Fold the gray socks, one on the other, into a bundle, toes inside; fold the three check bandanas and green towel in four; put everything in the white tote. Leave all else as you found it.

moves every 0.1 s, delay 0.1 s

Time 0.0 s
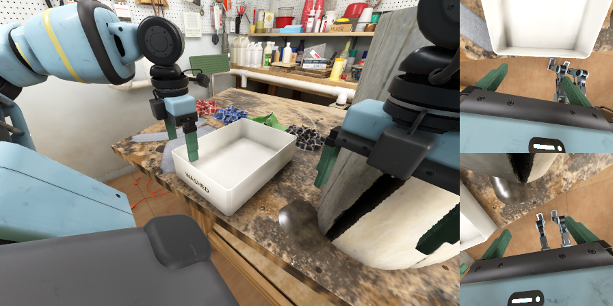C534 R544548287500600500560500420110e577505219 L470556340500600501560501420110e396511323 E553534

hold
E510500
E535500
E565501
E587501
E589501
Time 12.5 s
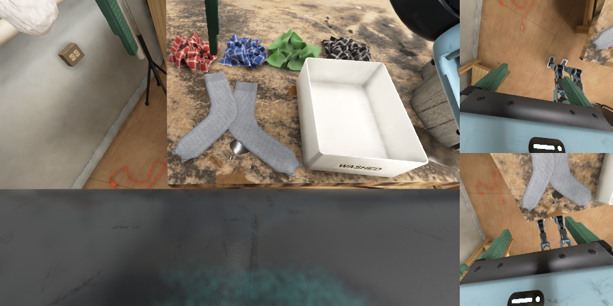C563 R478541314500600500600500500110e550511301 L393548287499600500600501500110e360505219 E500563

B524500500
B535500500
B536500500
B525500500
hold
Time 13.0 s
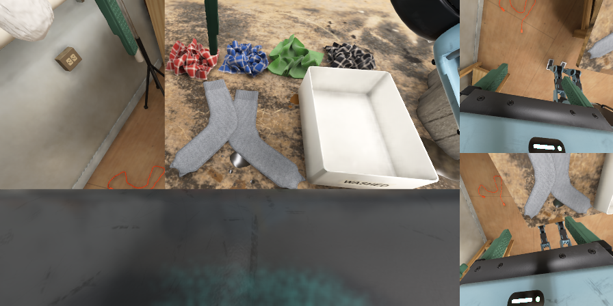C563 R478541314500600499600500500110e550511300 L393548287499600500600501500110e360505218 E500563

hold
hold
hold
hold
hold
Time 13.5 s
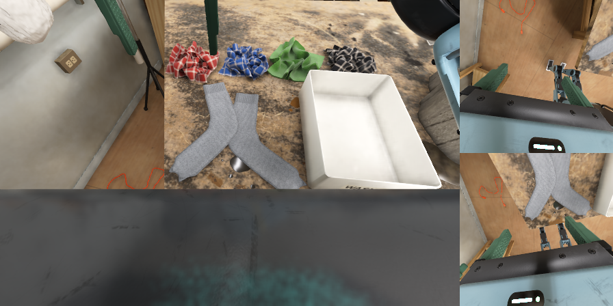C563 R478540314500600500600500500110e550511301 L393548287499600500600501500110e360505219 E500563

hold
hold
hold
hold
E500495
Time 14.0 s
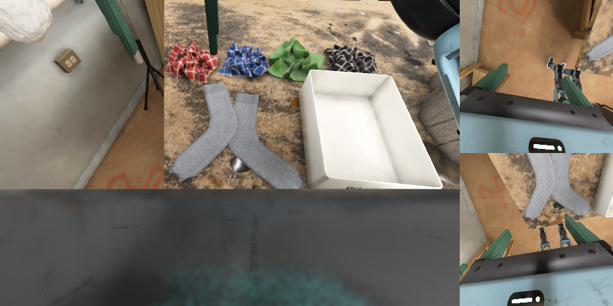C563 R478540314500600500600500500110e550511301 L393548287499600500600501500110e360505219 E500563

E500477
E500453
E500437
E500443
hold
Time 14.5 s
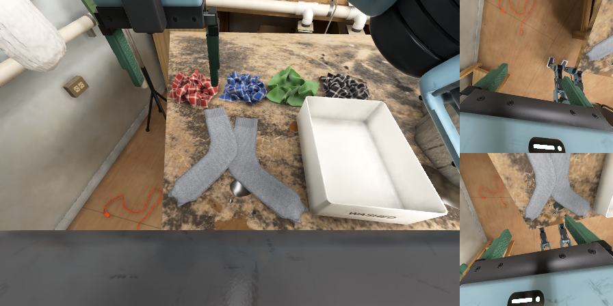C552 R478544311500600500600500500110e550514298 L393551284499600500600501500110e360508215 E500552

hold
hold
hold
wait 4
L499501501
L497504503501499498500
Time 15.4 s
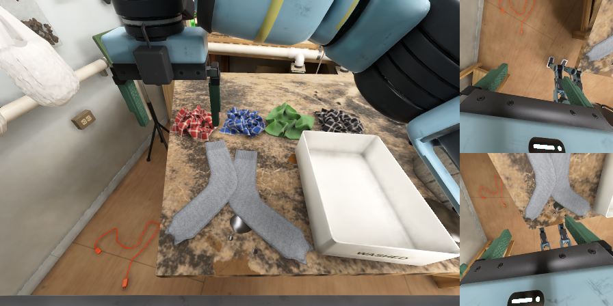C547 R478545310500600500600500500110e550516297 L393553283499600500600501500110e360510214 E500547

L494507506502497496500e494515500
L492510509503497495500e492522502
L492514513504497495500e491526504
L492517516504496494500e491530507
L494521519504496493500e491535511
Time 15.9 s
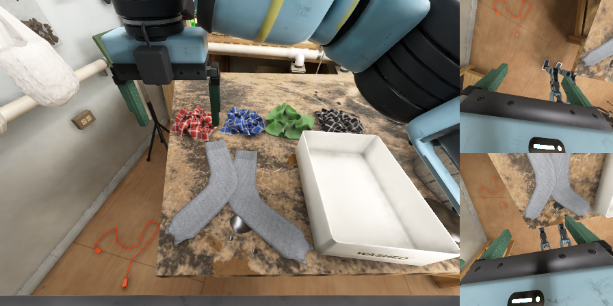C547 R478545310500600500600500500110e550516297 L389558288507600506600492504110e356522216 E500547

L497524523504497493500e492539515
L502526528504499494500e495537523
L508527532503500494500e497538528
L514526535503501495500e500537533
L519526538503502497500e504533538
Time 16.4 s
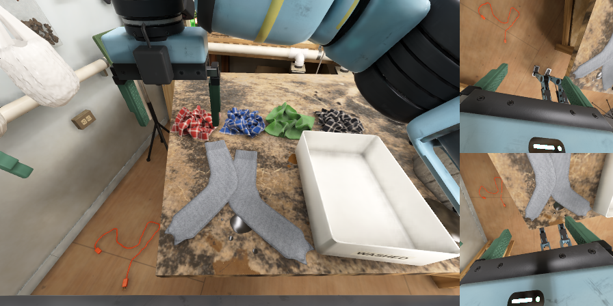C547 R478545310500600500600500500110e550515297 L390571302520597512598479507110e353543229 E500547

L525523541503504499500e508527541
L532521542503505500500e512522546
L536515541504506502500e515514546
L536512538504507504500e518509545
L536507535504507506500e520503543
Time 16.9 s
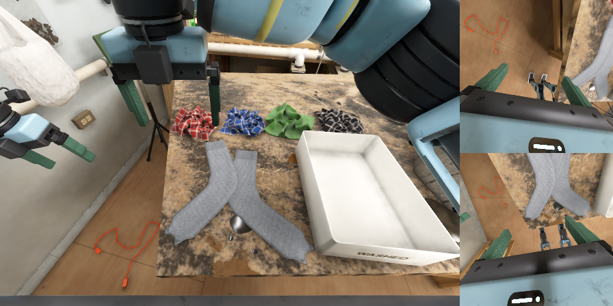C547 R478545310500600500600500500110e550515297 L405582324521596516598479497110e361553253 E500547

L535504532505507507500e521498540
L533501529505507507500e520495535
L529498525505506507500e519492530
L525496521505505507500e517491525
L519496516504504506500e515491520
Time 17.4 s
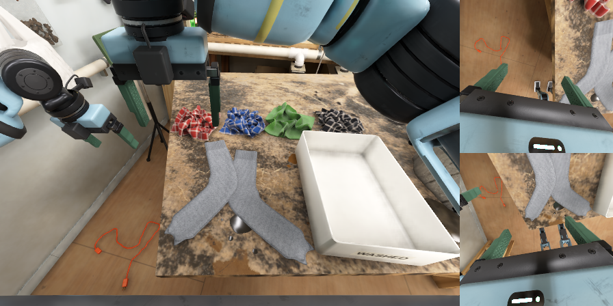C547 R478545310500600500600500500110e550516297 L423583340511597522598493484110e371550271 E500547

L514498512503503505500e511493514
L509498508503502503500e507496508
L505499504e504498505
hold
L500500499500500500500
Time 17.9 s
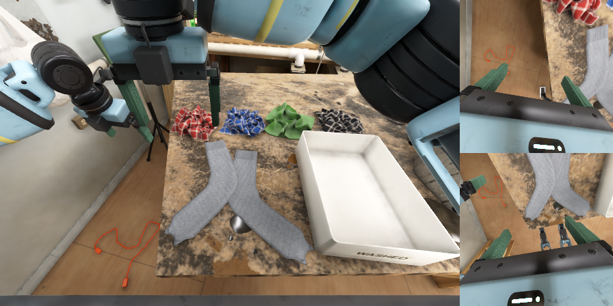C547 R478545310500600500600500500110e550516297 L429582345506597525598500480110e375548276 E500547

hold
hold
R497510497500501500460e501499500
R493521494500502500460e503497499
R490531491500504500460e501497499
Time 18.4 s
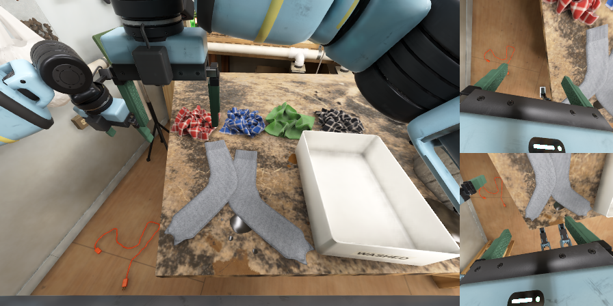C547 R477548309500600500600500499096e550515297 L429582344506597526598500480110e375548276 E500547

R489537489500504500460e499504501
R489539489500504500461e498511503
R490540490500505500500e496515504
R491540491500505500500
R491541492500504500500
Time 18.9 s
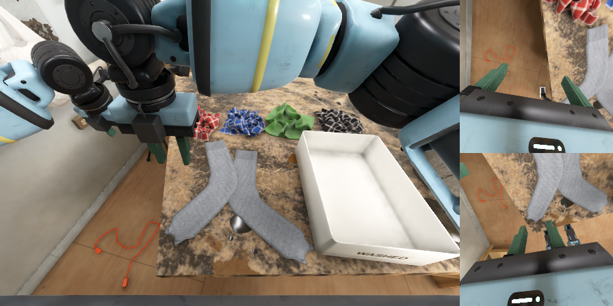C547 R472568304501600500600499491036e548521298 L428582344506597525598500480110e375548276 E500547

R492540493500504501500
R493540493500505501500e494524504
R495540493500505500500e496527504
R496541494500504500500e496525503
R497542495500503500500e496522502
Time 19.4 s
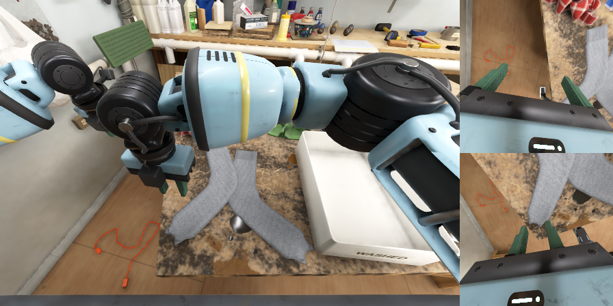C547 R468590300500600500598500482036e545534300 L428582344506597525598500480110e375548276 E500547

R497540496500502500500
R497542497
R498540498
R499533498
R500523499
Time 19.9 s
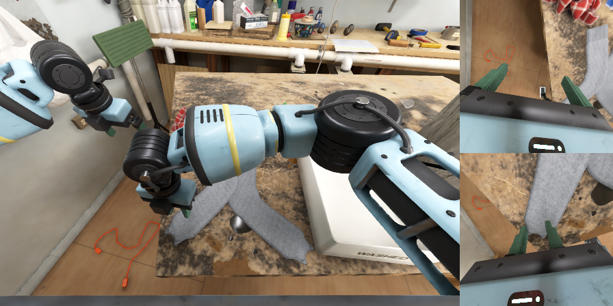C547 R467612298500600500598500480036e543544300 L428582344506597526598500480110e375548275 E500547

R500512500
R500504500
hold
hold
R500501500
R500503500
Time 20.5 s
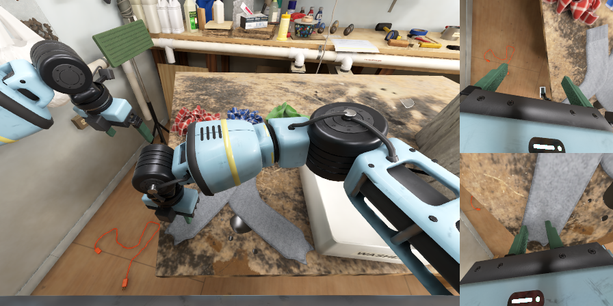C547 R467617298500600500598500480036e543546300 L428582344506597526598500480110e375548276 E500547

R500505500
R500505500
R500505500
R500505500
R500505500
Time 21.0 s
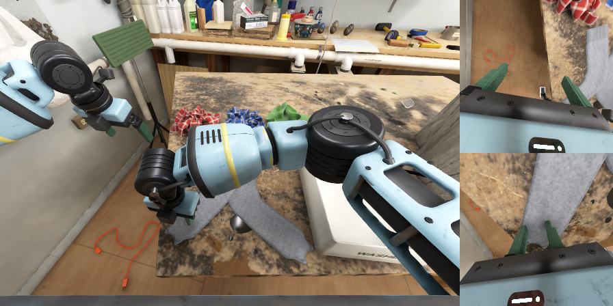C547 R467619298500600500598500480036e542548300 L428582344506597526598500480110e375548276 E500547

R500505500500501500500
R500500500500500500500
hold
hold
hold
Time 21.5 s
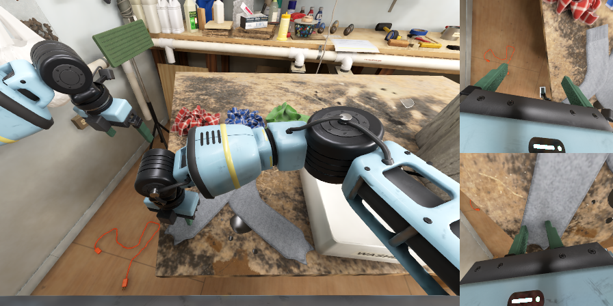C547 R467619298500600500598500480036e542548300 L428582344506597526598500480110e375548276 E500547

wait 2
R500501500500501500493
hold
R500502500
R500502500500500501493
R500503500
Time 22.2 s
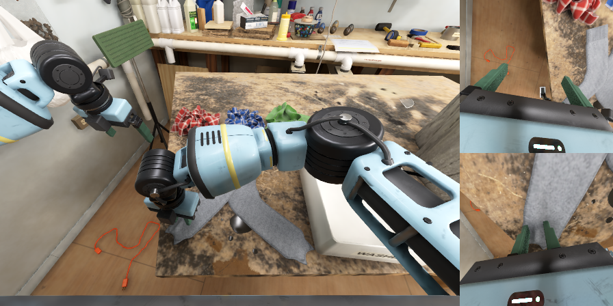C547 R467619298500600500598500479022e542548300 L428582344506597526598500480110e375548276 E500547

R500503500500500500493
hold
R499502500500500500494
hold
R500503500500500500497
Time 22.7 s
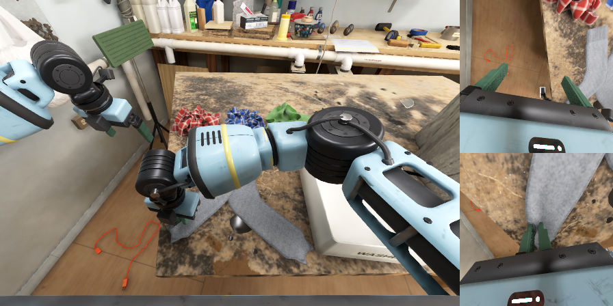C547 R467619298500600500598500479010e542548300 L428582344506597526598500480110e375548276 E500547

hold
R500503500500500500497
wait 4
R500502500500500500504
hold
R500503500
hold
hold
hold
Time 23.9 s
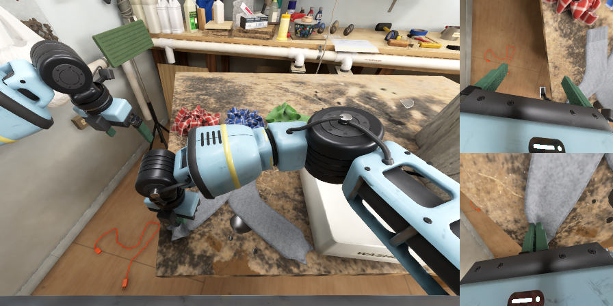C547 R467619298500600500598500479002e542548300 L428582344506597526598500480110e375548276 E500547

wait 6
R501494501
R503487502
R506479503
R509474503499499500500
R512473503499498500500
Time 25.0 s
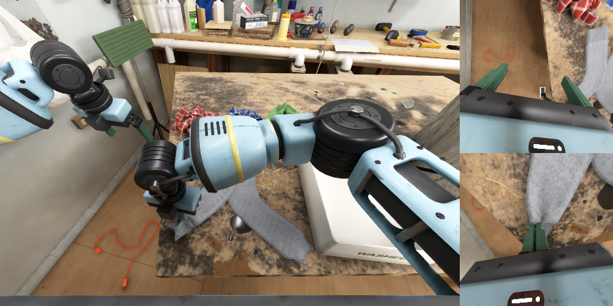C547 R469611299500600500598500480002e546543301 L428582344506597526598500480110e375548276 E500547

R514474502500497500500
R516474502500496499500
R519474502500495499500
R522476502500495500500
R523480501500496500500
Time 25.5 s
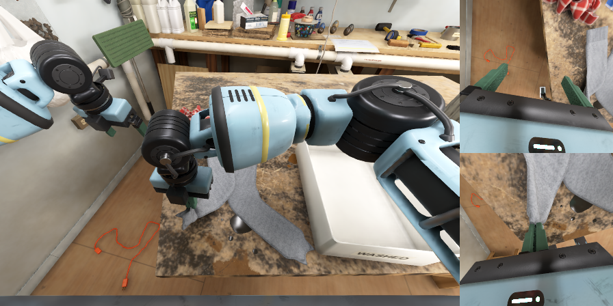C547 R479598300500600500599500487002e556536302 L428582344506597526598500480110e375548276 E500547

R524485501500496500500
R525491501499495500500
R525495500499494500500
R526497499500494499500
R528498499500494499500
